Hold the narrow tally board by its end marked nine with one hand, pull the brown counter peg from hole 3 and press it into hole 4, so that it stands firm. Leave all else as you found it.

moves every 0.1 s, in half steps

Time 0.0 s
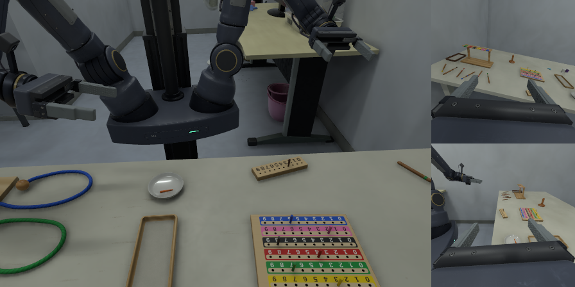C537 R448554359598521503506489401110e384492417 L586553412516520403402493482110e524484472

R499498503 L499498503
hold
Le499502513
Le500502522
Le501502523
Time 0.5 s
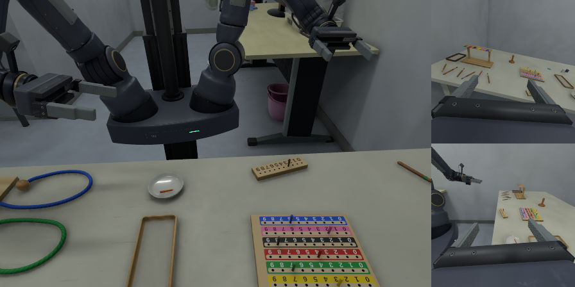C537 R448554359598521503506489401110e384492417 L586553412516520403402493482110e523484474

Le500502522
Le500504522
Le500504524
Le501504526
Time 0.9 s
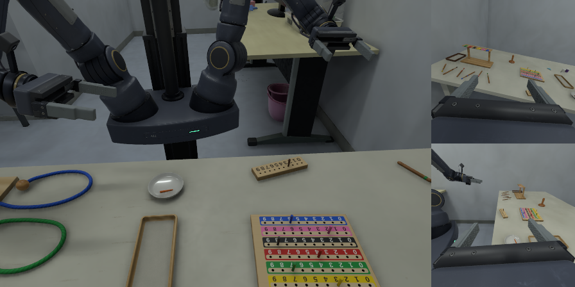C537 R448554359598521503506489401110e384492417 L586553412516520403402493482110e524485479

Le499506527
R500500500 Le498508530
Le501508533
Le501510538
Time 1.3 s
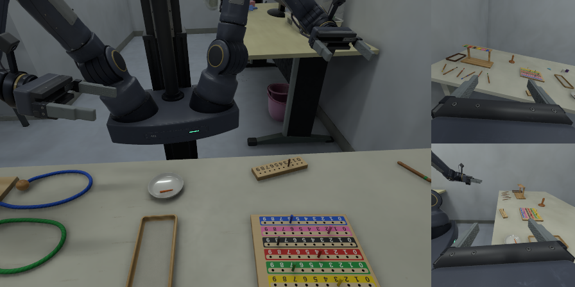C537 R448554359598521503506489401110e384492417 L586553412516520403402493482110e524486485

Le502512542
Le502516549
Le504520553
Le505524557
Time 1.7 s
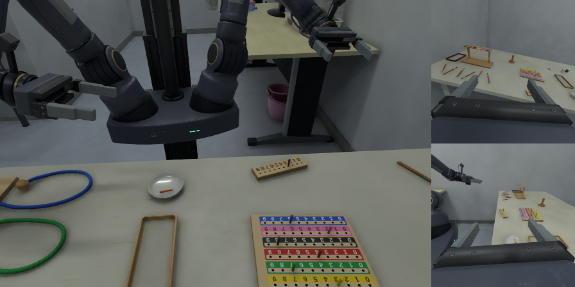C537 R448554359598521503506489401110e384492417 L586553412516520403402493482110e524489495

Le507530560
Le508534565
Le509540564
Le511544563
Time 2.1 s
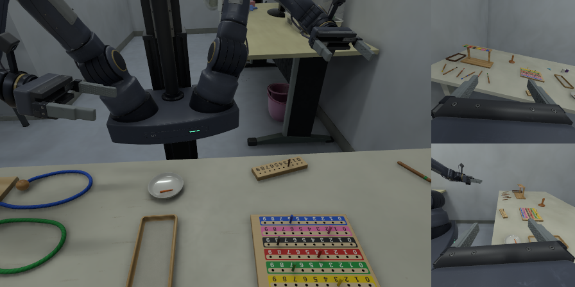C537 R448554359598521503506489401110e384492417 L586553412516520403402493483110e526497509

Le513546559
Le514546553
Le515548550
Le516548545
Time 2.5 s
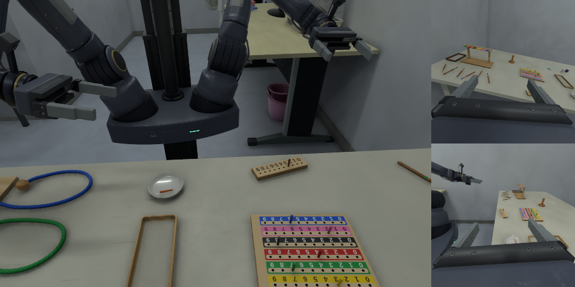C537 R448554359598521503506489401110e384492417 L586553412516520403402493482110e529507521

Le515548540
Le513544534
Le513542530
Le512540525
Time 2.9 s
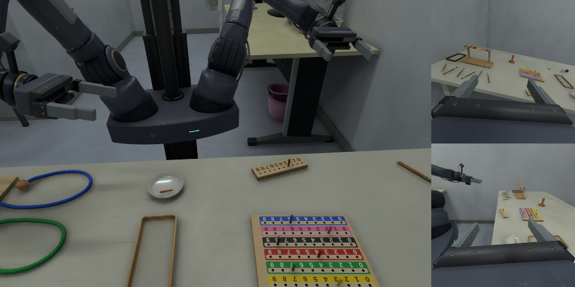C537 R448554359598521503506489401110e384492417 L586553412516520403402493482110e533517529

Le513538523
Le513536520
R498500501500500500460 L497500499500500500460e512534518
R510502501499498503460 L492502491507502500460e506502498
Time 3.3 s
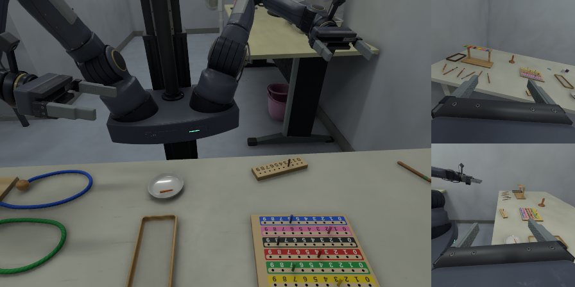C537 R448554359598521503506489401110e384492417 L586553412516520403402493482110e535525533

R529506500500496507460 L480506477519504499460
R552510499501496509500 L469510461529504500460
R573514497499496510460 L457514447533504502460
R583516497501494512460 L451516439534506501460
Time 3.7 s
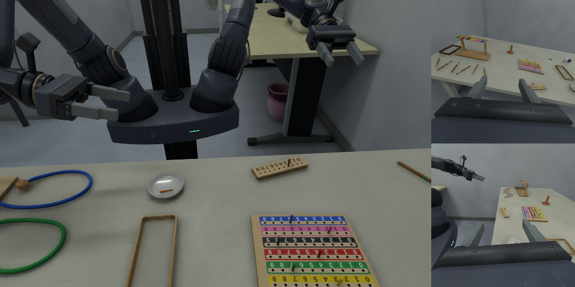C537 R458556359596527507510489401078e386492414 L580555405513538408401495484070e533509522

R584516496501494512500 L450518440534506501460
R580516497501494512500 L451518441534506501460
R583518497499494513500 L450520440536506503500
R581520498501496512500 L449522443534506501500
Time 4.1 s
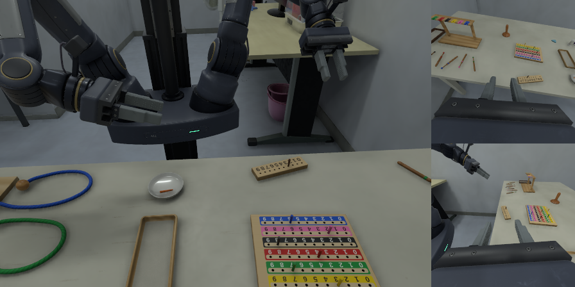C537 R476560358593535512516491402052e393493407 L569559391509561421401498487028e528492499

R581522498501496512500 L449522443534506501500
R578524498499494513500 L451522446533506502500
R579526500499494513500 L450524444534506501500
R580528501501494512500 L449526445534506501500
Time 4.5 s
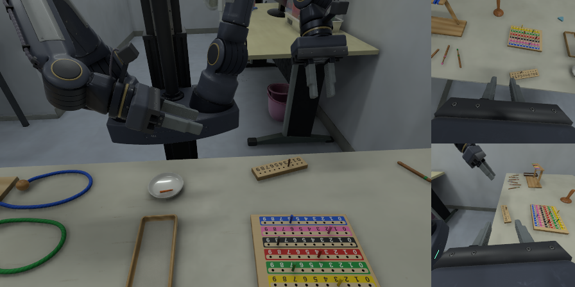C537 R494566357589544516521493402052e404496400 L559565379505580440400501492028e530487481

R578530501501496512500 L451528449533506502500
R563526501499496510500 L461528456528504503500
R544520501500498507500 L473524470521504503500e520504436
R533516502499498506500 L477518480517504500500e496498445
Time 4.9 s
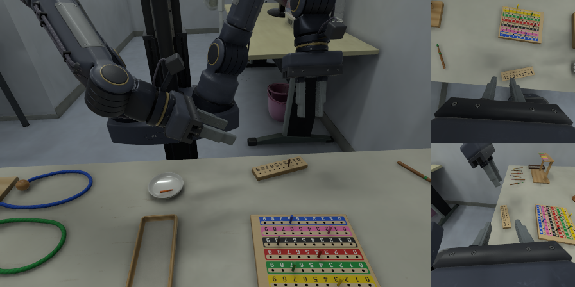C537 R508572357584550519524496403052e414500395 L551571370502590457400500495028e539488466

R528516503498498504500 L475516481516504499500e484496441
R529518500501498504500 L475520478516502499500e482498437
R540530499502496506500 L473532475522504500500
R553544503499494510500 L471548471530504502500
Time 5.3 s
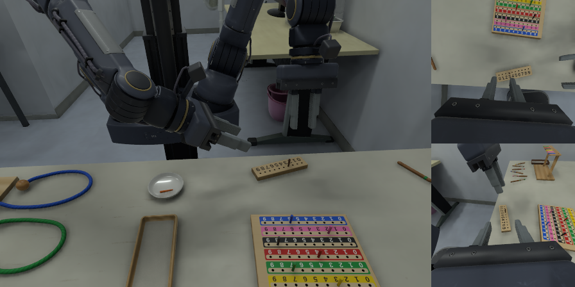C537 R516577357582553521527497404052e422503392 L546576365502595470400501498028e536487453

R548552504501496512500 L474556476533506502500
R539552505501496512500 L481556486534506501500
R523542506499496510500 L489542498529504500500
R513532505500496507500 L492532503522504500500
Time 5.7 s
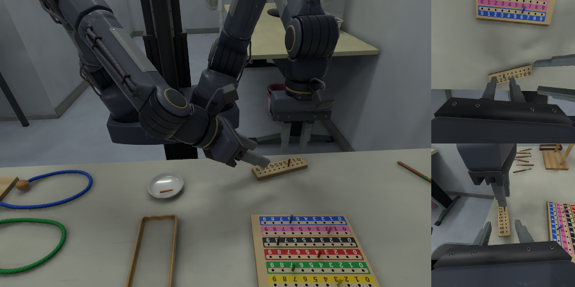C537 R525588358576560524531500405052e432509389 L543588361500600494400500501028e533492433

R505518504 L496518505513504501500
hold
L498498501
hold
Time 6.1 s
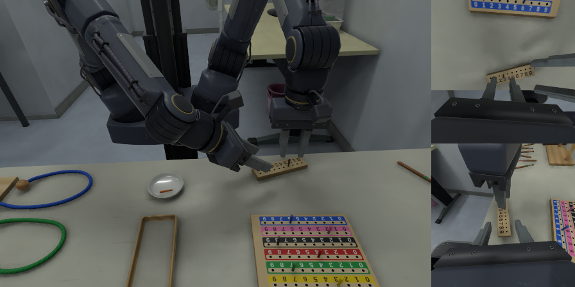C537 R526590358575561525531500405052e434510388 L542590361500600500400500503028e533494430

hold
hold
hold
R497496502 L498496501
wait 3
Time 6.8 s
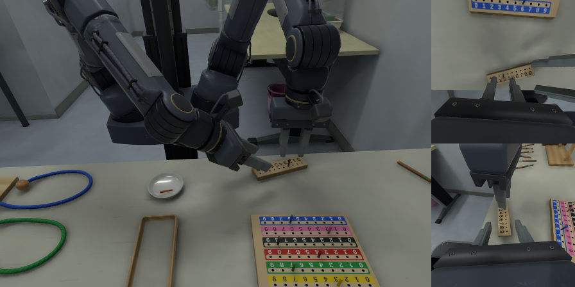C537 R525590358575561525531500405052e434510388 L542590361500600500400500503028e533494430

R503510505498500501493 L497508502502498499494
R509522506 L497516502e491504487
R511532505500498500500 L498520501e487504485
R508532504 L498520501e487504485
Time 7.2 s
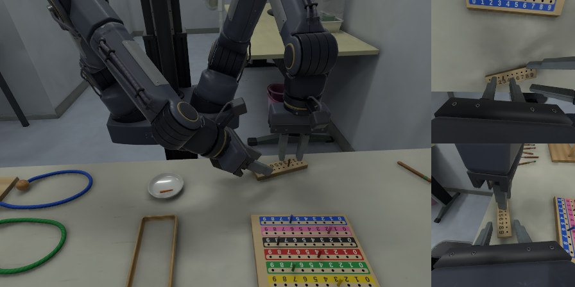C537 R527595359574562525532500405045e436512387 L542593361500600500400500502025e531494428

R505528504500500500500 L499518503e490504485
R502520503 L498514504e491502490
L498506501
hold
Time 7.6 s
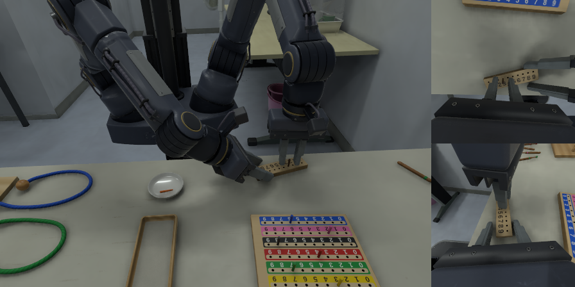C537 R528599359574562525532500405045e437515385 L542596361500600500400500502022e529494426

R498498501
R498498501500500500460
R498498501500500500460
R498498501500500500460
R498498501500500500464
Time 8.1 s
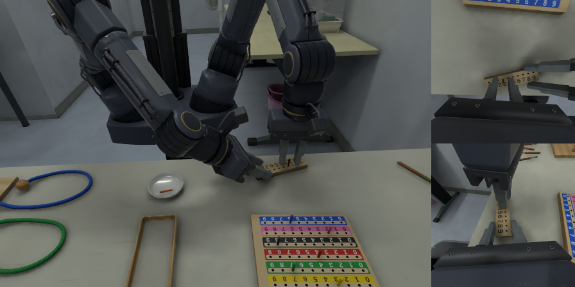C537 R528599359574562525532500405035e437515385 L542596361500600501400500502022e529495426

R498500501
R498508504497500507500
R498516504496500512500
hold
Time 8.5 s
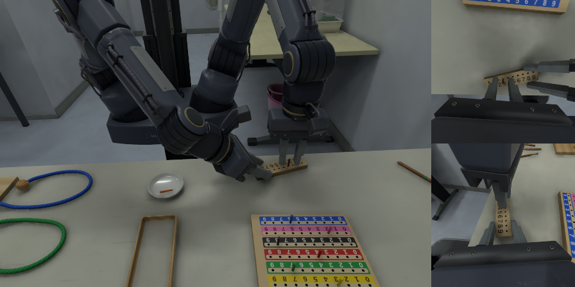C537 R528599359572565524532500405035e439514386 L542596361500600500400500502022e529494426

R497516502
hold
hold
L500502500500500500494
L500506500500500500478e493502493
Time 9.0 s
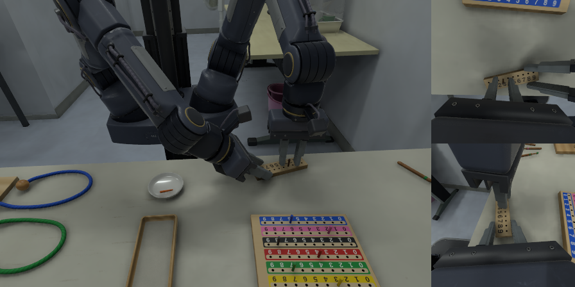C537 R528599359572565524532500405035e439514387 L542597361500600501400500502022e529495425

L500504500
hold
hold
hold
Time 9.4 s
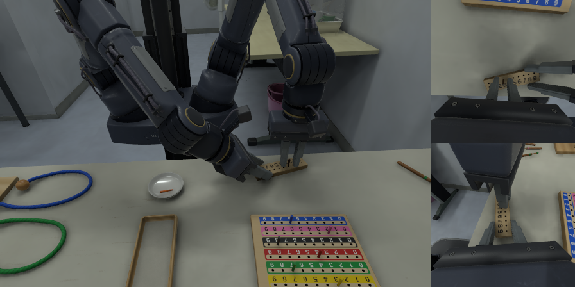C537 R528599359572565524532500405035e439514387 L542597361500600501400500502010e528495425

hold
hold
hold
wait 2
L501496502500490500500e488498496
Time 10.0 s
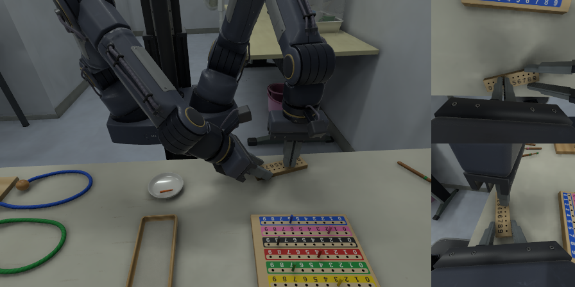C537 R528599359572565524532500405035e439514386 L542597361500600501400500501003e528495425

L500494500500480500500e474498493
L500494500499474498500
L498494501499472498500e467498491
L498496501500470500500e453500484
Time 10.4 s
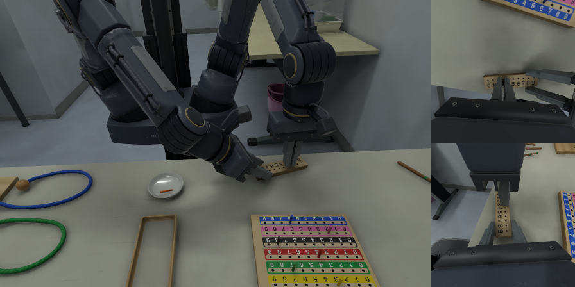C537 R528599359572565524532500405035e439514387 L542597361500600500402500482003e523494423

L498496501502470499500e439504478
L498496501502470499500e436508476
L498494501500474500500e439510478
L500492500500484500500e457508486
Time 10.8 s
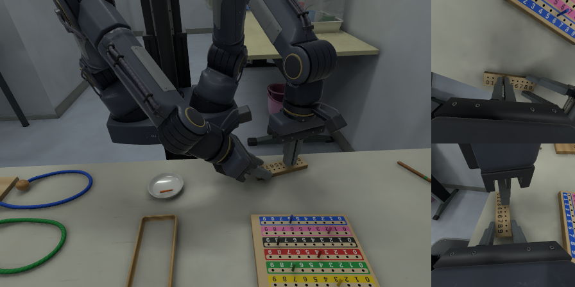C537 R528599359572565524532500405035e439514387 L542596361500600500408500462003e510496419

L500490500e474504493
L500490500e484502498
L499488503e488500501
L499484503e487500502
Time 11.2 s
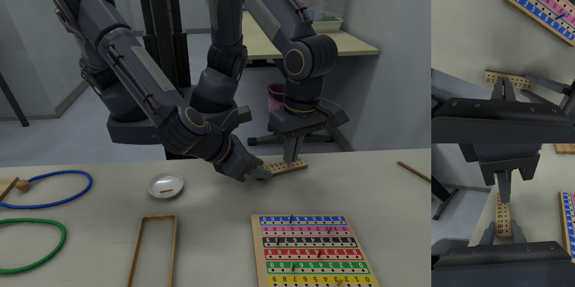C537 R528599359572565524532500405035e439514387 L542594361500600501408500461003e506496418

L500482500e487500502
L498488501
hold
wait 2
L497500499
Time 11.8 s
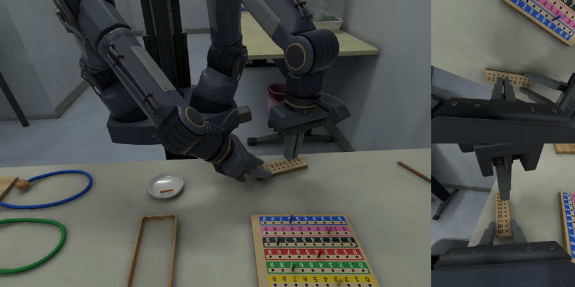C537 R528599359572565524532500405035e439514387 L542592361500600501408500461003e504496419

L494500499e489504495
L492498498e481506493
L492498498e481506493
L492500498e483506492
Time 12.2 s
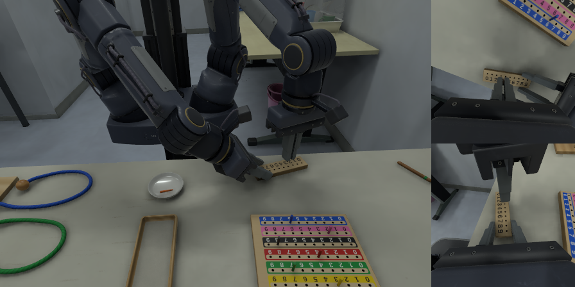C537 R528599359572565524532500405035e439514387 L541592361500600501408500461003e501497418

L491502497e481508493
L492502498e483508492
L496506501e484508491
L499508503e486508490
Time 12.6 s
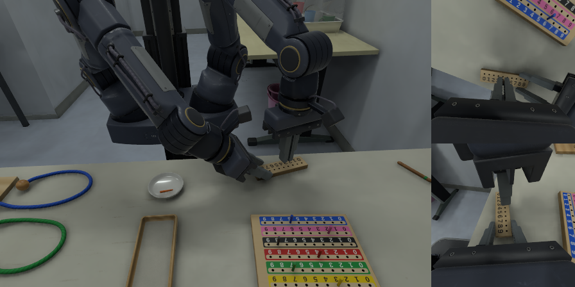C537 R528599359572565524532500405035e439514386 L539593360500600501408500461003e498498416

L501510502e489510491
L500508500e489510491
L500508500e486510490
L498508501e489508491
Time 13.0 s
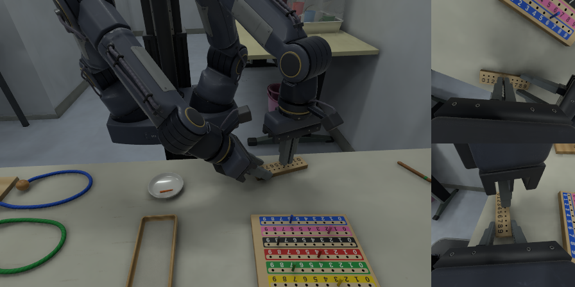C537 R528599359572565524532500405035e439514387 L539595360500600501408500461003e495501414

L498508501
L498508501
L499508503
L499508503
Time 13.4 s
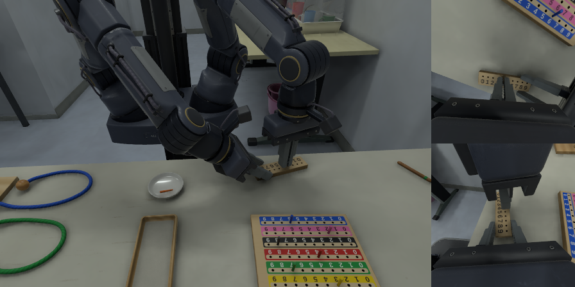C537 R528599359572565524532500405035e439514386 L539596360500600501408500461003e495501413

L499510503
L498510501
L500508500
R500500500500500500500 L500500500
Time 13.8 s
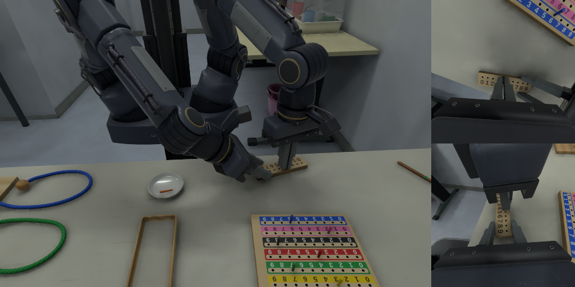C537 R528599359572565524532500405035e439514386 L539597360500600501408500461003e495502412

hold
hold
R499500503
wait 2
L499498503
L499496503
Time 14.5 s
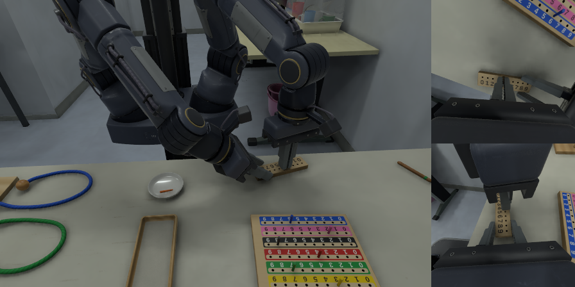C537 R528599359572565524532500405035e439514386 L539597360500600501408500461003e495502413

L499494503
hold
hold
hold
R498500501500500500500 L498500501
